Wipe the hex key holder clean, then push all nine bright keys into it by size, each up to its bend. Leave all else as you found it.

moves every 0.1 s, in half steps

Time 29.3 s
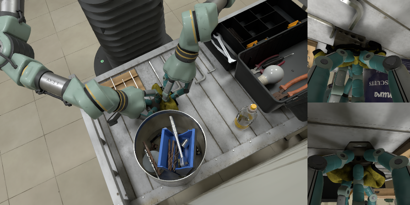C564 R482655324549582530488472595019t500483646i516509647m484508647e392600340 L497649327468589467595530487006t500507646i509492646m490492647e545607410

L493506513
Rm500502500 L478506538
Ri505500502 L469508551
L467508554
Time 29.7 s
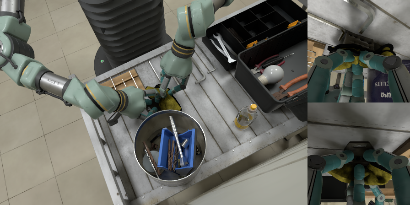C564 R482655324549582530487472595019t500482646i515509646m486510646e392600340 L494649333468589466595529487006t500507646i509492646m490492647e547608412

Rt500493503 L469508551
L484508524
L507506491
Rm499499500 L525506465
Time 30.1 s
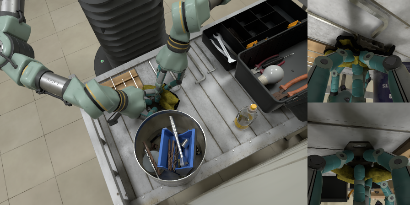C564 R482655324549582530487472595019t500482646i515508646m485510646e392600340 L492649335468589467595529487006t500507646i509492646m490492647e548609414

Ri506501502 L531506453
L533506448
L530506455
Rm499501501 L509506489
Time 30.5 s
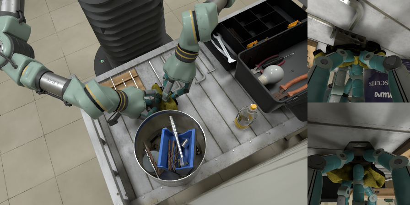C564 R482655324549582530487472595019t500483646i515509646m485508646e392600340 L497649327468589467595530487006t500507646i509492646m490492647e545607410

Rt500493504 L485506530
Ri506501502m499502501 L476506543
hold
hold
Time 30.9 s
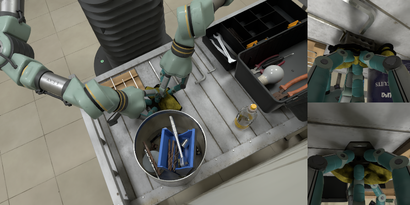C564 R482655324549582530488472595020t500483647i516509647m484510647e392600340 L494649332468589466595529487006t500507646i509492646m490492647e547608412

Rt500492503
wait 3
Rt500491503m499500500 L489508515
L483508528
Rm499499500 L478508536
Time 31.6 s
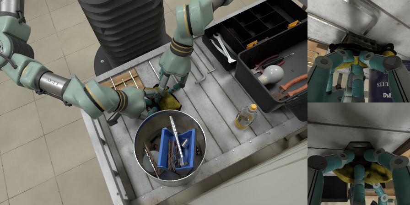C564 R482655324549582530487472595019t500483646i516509647m486510646e392600340 L493649334468589466595529487006t500507646i509492646m490492647e547609413

Ri506500502 L477508534
Rt500491502 L495506511
L512506483
L526506461
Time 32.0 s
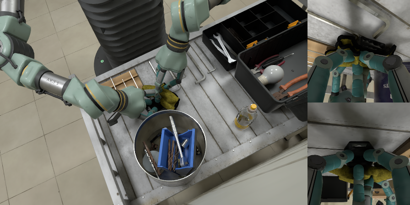C564 R482655324549582530487472595020t500482646i516508646m484509647e392600340 L491649336468589467595529487006t500507646i509492646m490492647e548609414

Rt500492503m500501500 L531506453
Ri506501502 L535506448
L530506455
L514506482
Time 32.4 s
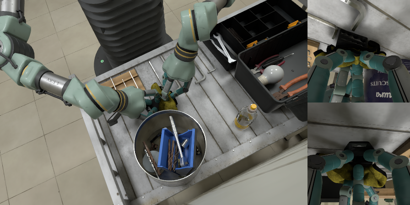C564 R482655324549582530487472595020t500482646i515509646m484508646e392600340 L496649328468589467595530487006t500507646i509492646m490492647e545606410

Rt500493503 L492506517
L476506541
Rt500493504 L469506551
L467508554
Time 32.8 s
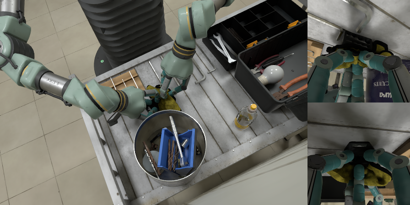C564 R482655324549582530487472595019t500483646i516509646m485509646e392600340 L494649332468589467595529487006t500507646i509492646m490492647e547608412

L473508547e504522516
Rm498500501 L491508513e494512503
Rt500492503i506500502 L514506478e487502489
Rm500499500 L521506470e488494485
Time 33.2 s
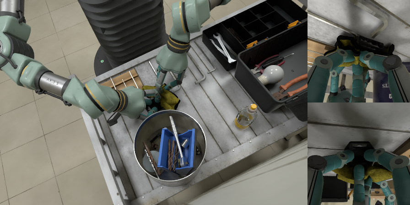C564 R482655324549582530488472595020t500483647i516509647m484509647e392600340 L492649335468589467595529487006t500507646i509492646m490492647e547610413

L516506478
Ri505500502
Rm499502500
hold
hold
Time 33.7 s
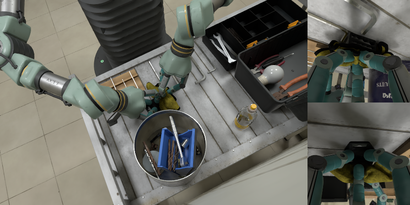C564 R482655324549582530488472595019t500483647i516509647m485509646e392600340 L494649333468589467595530487006t500507646i509492646m490492647e547609412

Rm498502501
hold
L502504500
Rm498501501 L504488500
L510466497
L518442494
Rt500492502 L525426489502498496500t500478486i474518479m527518478
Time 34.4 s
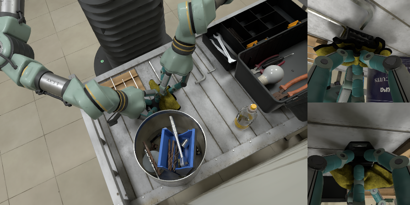C564 R482655324549582530488472595020t500483646i516509647m484510647e392600340 L495645332468589467595529488006t500507646i509492647m490492647e548606411

Rm501499499 L546442475505490489500t500483491i480514487m521514486
L566466459510482481500t500486493i484512490m517512489
L585490443515474474500i484512489
L594498436517472470500t500484491i482513487m519513487
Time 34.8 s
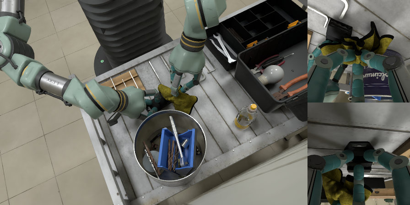C564 R482655324549582530487472595020t500482646i515509646m485509646e392600340 L506638326479593470598521497007t500509647i510492647m489492648e547595406

L598504434517470468500t500481489i478515484m523515484
Rt500493503 L594506436515472470500t500478487i475516481m525517481
L577520446512476475500t500476485i472518478m528518478
L556534460508484481500t500474482i470519474m530519474
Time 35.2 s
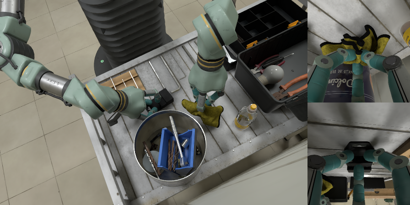C564 R482655324549582531487472595020t500482646i515509646m485509646e392600340 L522640314500598478599503515006t500509647i510493647m490492647e537585396

L532552475t500471480i467520471m532521471
L516558482
Rt500493504 L507558489500498498500
Ri505500503 L503548492t500474482i470518475m529519475
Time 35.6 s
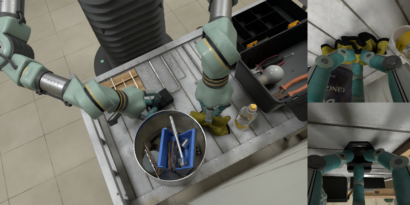C564 R482655324549582530487472595020t500482646i515509647m485509646e392600340 L527649310505598480598499519006t500509647i510494647m491493647e529588392

L502530496t500485489i480512484m519513484
L500512500t500507497i501500496m498501496
Lt500520499i517491500m483492500
Lt500523500i519489501m480490501
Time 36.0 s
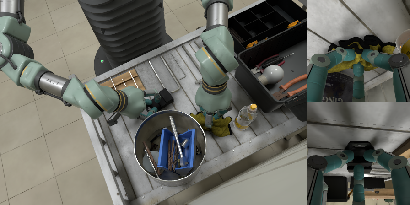C564 R482654324549582530487472595019t500483647i515509647m485509646e392600340 L527653309506598480598498519016t500517645i513493645m486492645e526589392

Ri506500501 L500500504t500520501i520488501m481489501
Rt500493502 Lt500508500i515491500m492495500
Lt500501500i510494500m499499500
Rt500492502 L500496504i503498500m502501500
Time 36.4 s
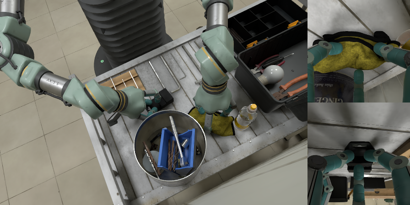C564 R482655324549582530487472595019t500483646i515509647m485509646e392600340 L527653309506598480598498519055t500534646i533481646m470483646e526589392

L499486506t500491498i487508498m512507497
L499470508t500483494i475515492m522512491
R496506504 L497446512t500480492i472517488m525514487
R494494505 L498426518t500488497i484509494m514508494
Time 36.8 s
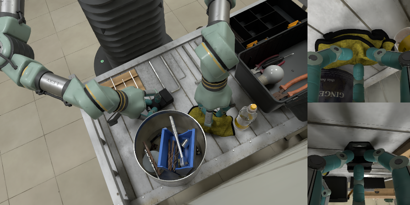C564 R482655324549582531487472595020t500482646i515509646m485509646e392600340 L527649310506598480598498519014t500518641i512493639m490494639e529588393

R488478503498498504500t500493503 L494420525498498504500t500515506i517490508m482490508
R482462504497496506500 L491426529499492508500t500519507i521487510
R475454511489490511500t500499501i500501500 L488446535498484516500e546482521
R466456522484484518500t500505499i496500499 L484468542498478524500
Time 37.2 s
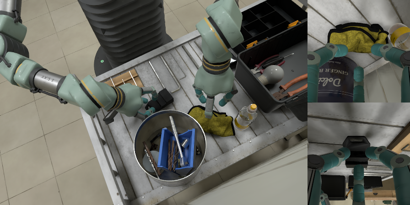C564 R479650324545584530486474595027t500476649i520509648m485509646e390596339 L525637314503598479597502523045t500532647i526485646m474485646e538582396

R459466528478480522500t500506498 L483484546497472530500t500500499
R457470531477478526500 L481492546495470535500t500501500
R455472531475478527500i498500499 L481492546495470535500
R455474531475476527500 L481494548495470535500
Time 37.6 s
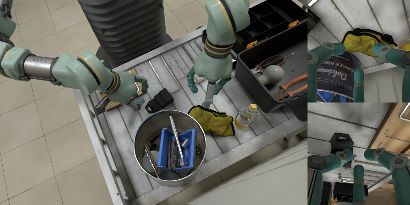C564 R471645329529593522477485596021t500482647i516509647m485509646e387587337 L522635322488596476589521540049t500533647i528484647m472484647e548587404

R453474531475476527500 L481494548495470535500
R455474533475476529500 L481494546495468535500
R455474533475478527500 L481494546497470534500
R457476531477478526500 L480494544497472532500
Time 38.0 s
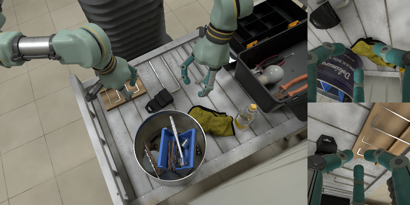C564 R463641334511599509465495594020t500482647i515509647m485509646e386578336 L518634330474591469574540554050t500533647i528484647m472484647e555596413

R464480526482482522500 L484496538497476526500
R476486519487486515500 L489496527498482520500
R487492511493492509500 L494496517499490512500
hold
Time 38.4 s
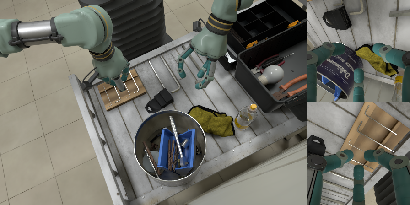C564 R457639337501600500457500590020t500482647i515509647m485509646e387572335 L515634335466587464561550562050t500533647i528484647m472484647e557603419

hold
hold
Lt500499500
Lt500490502i498501502m502501502
Lt500469501i496500506m503502506
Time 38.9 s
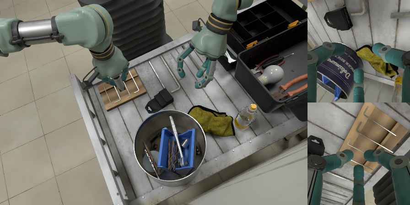C564 R457639337500600500456500590020t500482647i515509647m485509646e387572335 L515634335465587464560550562048t500531647i528484647m472484647e557603420

Lt500451493i489503507m509506507
Lt500449484i484505505m514509505
Lt500465484i489504503m510506503
Li493502501
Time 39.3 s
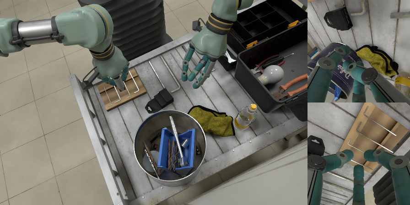C564 R457639337500600500456500590020t500482647i515509647m485509646e387572335 L515634335465587464560550562029t500475636i516486655m481490655e557603419

Li496502500m503502500
Lt500501501i496503497m505503497
Lt500510506i495505486m506503486
Lt500524513i498505467m504502467
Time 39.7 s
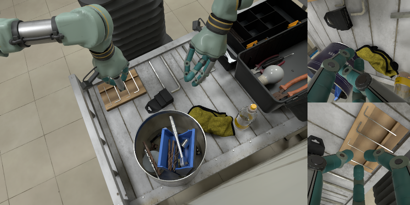C564 R457639337500600500456500590020t500482647i515509647m485509646e387572335 L515634335465587464560550562019t500473635i509491651m489494651e557603419

Lt500524511i507500459m495496459
Lt500517507i509496468m491494469
Lt500514507m496495481
Lt500510505i503497497m497497496
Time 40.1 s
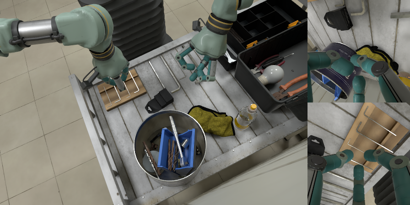C564 R457639337500600500456500590020t500482647i515509647m485509646e387572335 L515634335465587464560550562011t500495645i515491610m485491611e557603419

Lt500506502i502499498m499499497
Rm499500501 Lt500504501
Rt500491503i508504503m492505503 Lm500500498
Rt500471506i526515506m475515506 Li500500499
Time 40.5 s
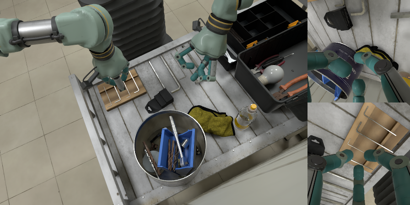C564 R457639337500600500456500590024t500480648i517510647m483510647e387572335 L515634335465587464560550562010t500500647i517490608m484491608e557603419

Rt500457504i543525503m457525503
Rt500450497i545526497m455526497
Rt500465494i532518494m467519494
Rt500480495i517510495
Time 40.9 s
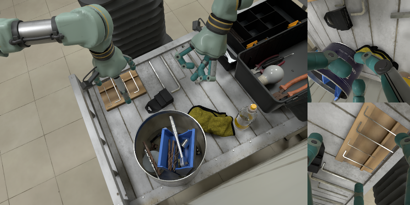C564 R457639337500600500456500590132t500426649i564537649m436537649e387572335 L515634335465587464560550562010t500500647i517490608m484491608e557603419

Rt500494498
Rt500497499
hold
Rt500504500i497498500m503498500
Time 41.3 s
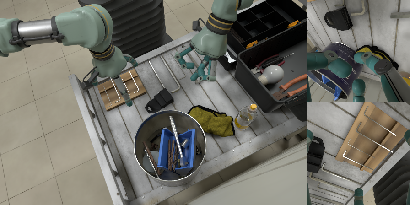C564 R457639337500600500456500590142t500418647i571541647m429541647e387572335 L515634335465587464560550562010t500500647i517490608m484491608e557603419

R500500504500494500500t500513500i490494500m510494500
R503504506500486500500m510494500
R505510508500474500500t500509499i491495499m509495499
R505514510500464500500t500506499i491495499m509495499
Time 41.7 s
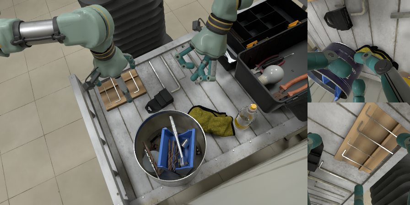C564 R458640337500600500450500587122t500432647i560535647m440534647e388572335 L515634335465587464560550562010t500500647i517490608m484491608e557603419

R507518511500458500500t500505500i491495500m510494500
R507520513498456500500t500505500i490494500m511494500
R510522515498456500500t500506500i489494500m511494500
R509522513500458500500t500507500i490494500m510494500
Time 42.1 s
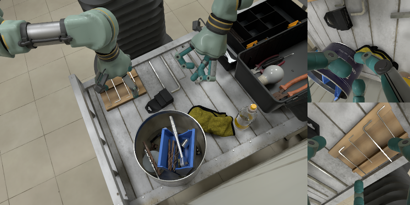C564 R459644339500600500429500571098t500438646i548528647m453527647e390573335 L515634335465587464560550562010t500500647i517490608m484491608e557603419

R507518511500466500500t500508500i490494499m510494498
R505512510500474500500t500509500i490494495m510494494
R503506506t500509500i490494491m510494491
Rt500509500i488493487m512493488
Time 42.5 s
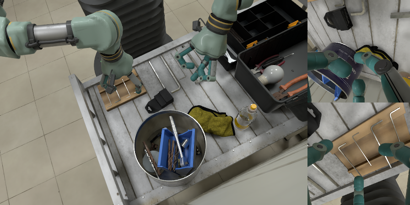C564 R460646341500600500418500557071t500449646i535520642m466520641e392573335 L515634335465587464560550562010t500500647i517490608m484491608e557603419

Rt500512495i490494491m510494492
Rt500512491i490494495m509494495
Rt500511488i491495498m508495498
Rt500512490i490494499m509495499
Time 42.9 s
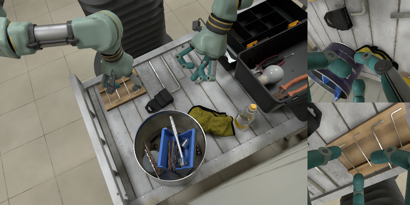C564 R460647341500600500418500557042t500464638i522513633m478512633e392574335 L515634335465587464560550562010t500500647i517490608m484491608e557603419

Rt500509495i495497500m505498500
Rt500507498i496498500m504498500
Rt500505500i498499500
Rt500505500m502499500
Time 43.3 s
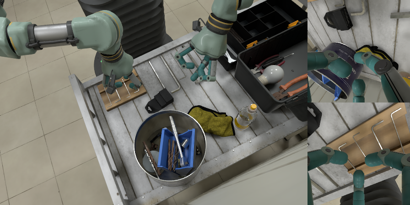C564 R460647341500600500418500557026t500474633i516509633m484510632e392574335 L515634335465587464560550562010t500500647i517490608m484491608e557603419

Rt500506500
Rt500506500
Rt500501499i498499499m501499499
Rt500503497i494496496m506496496
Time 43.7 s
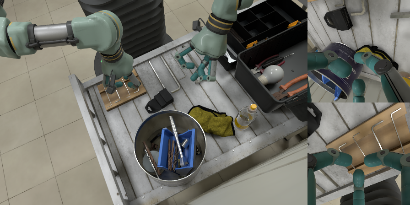C564 R460647341500600500418500557020t500481632i515509632m485509632e392574335 L515634335465587464560550562010t500500647i517490608m484491608e557603419

R498500502t500501499i498499499m502499499
R498512500t500504499i496498498m504498498
R496528500t500501502i503502502m497502502
R496542498
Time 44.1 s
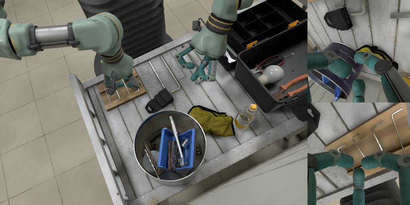C564 R460649341500600500418500557013t500483631i511507630m488507630e392575335 L515634335465587464560550562010t500500647i517490608m484491608e557603419

R498548498500502498500
R498542498i502501501
R498526500
R498512502500500500500
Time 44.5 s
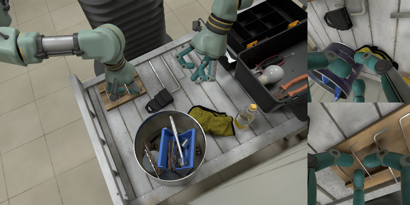C564 R460656340500600500418500558018t500483633i515509632m485509632e392580336 L515634335465587464560550562010t500500647i517490608m484491608e557603419

hold
hold
Rt500505500i496498500m504498500
hold
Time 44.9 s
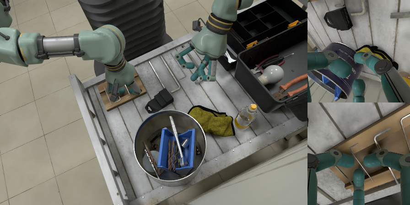C564 R460657340500600500418500557014t500486632i513508632m487508632e392580336 L515634335465587464560550562010t500500647i517490608m484491608e557603419

Ri496498500m504498500
Rt500504500i496498500m504498500
Rt500504500i496498500m504498500
Rt500504500i496497500m504497500
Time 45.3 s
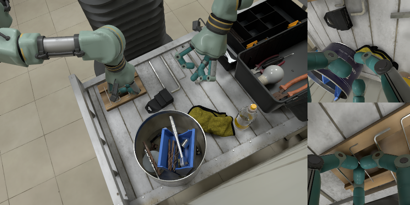C564 R460657340500600500418500557004t500491632i509505633m491505632e392580336 L515634335465587464560550562010t500500647i517490608m484491608e557603419

Rt500504500i496497500m504497500
Rt500504500i496497500m504497500
R500494500t500501500i498499499m501499499
R500492500t500502498i495497496m504498496
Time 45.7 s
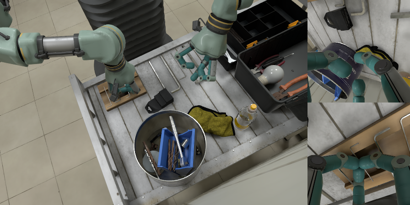C564 R460657340500600500418500557000t500493633i507504633m493504633e392580336 L515634335465587464560550562010t500500647i517490608m484491608e557603419

R500482500t500502497
R500468502t500504497i494497496m506497496
R498458502
R498454502t500504498
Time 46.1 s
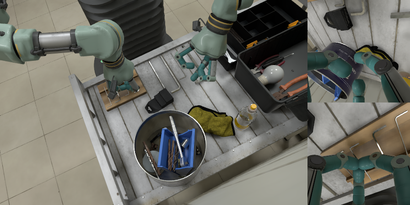C564 R460652340500600500418500557000t500493632i506503633m493504633e391578335 L515634335465587464560550562010t500500647i517490608m484491608e557603419

R498462502
hold
R500490502
hold
hold
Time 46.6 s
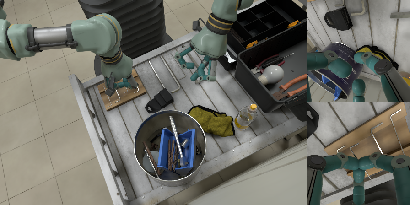C564 R460648340500600500418500557000t500493632i506503633m493504633e391575335 L515634335465587464560550562010t500500647i517490608m484491608e557603419

hold
R500496498500506500500 L496498500500496504500
R502494496500514500500 L492500501503492508500
R503492490500526500500 L484502502508484515500
R504490483500534500500 L480502504512480523500
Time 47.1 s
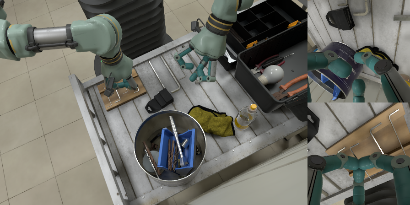C564 R460648339500600500423500563000t500493632i506503633m493504633e391575335 L514634335463586464555551566010t500500647i517490608m484491608e557604419

R506490479500542500500 L476502504515476529500
R506488479500544500500 L478500502515474531500
R506488479500546500500 L476502502515472531500
R506488479500544500500 L476502502515472529500
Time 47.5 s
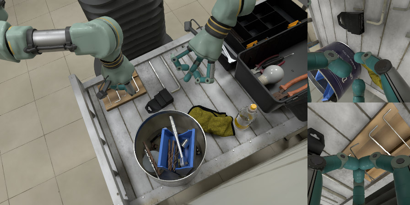C564 R461646335500600500442500581000t500493632i506503633m493504633e392575335 L510634335453581465535553577010t500500647i517490608m484491608e554609420

R506490479500544500500 L474502505515472529500
R506488479500544498500 L476502504515472529500
R506490479500546498500 L476502504515472531500
R504492479500546500500 L476502502515472531500
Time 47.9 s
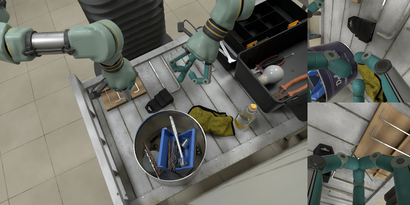C564 R462644331501600501466500594000t500493632i506503633m493504633e392576335 L505635335445576464511549586010t500500647i517490608m484491608e551615421

R506496477500544500500 L474502503515474531500
R506502477500544500500 L474502505515474531500
R506506477500544500500 L476504504515474529500
R506508479500546500500 L476506502513474529500
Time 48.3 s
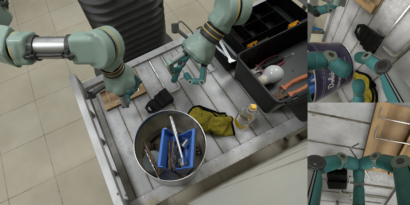C564 R463645327501600501493499600000t500493632i506503633m493504633e393578335 L501636335438568461488541591010t500500647i517490608m484491608e547622423

R506508479500546500500 L476518500510478523500e459544508
R506510477500544500500 L476534498508484517500e452546507
R506510477500544500500 L475550494e454540503
R506510479500544498500 L479562492502496504500
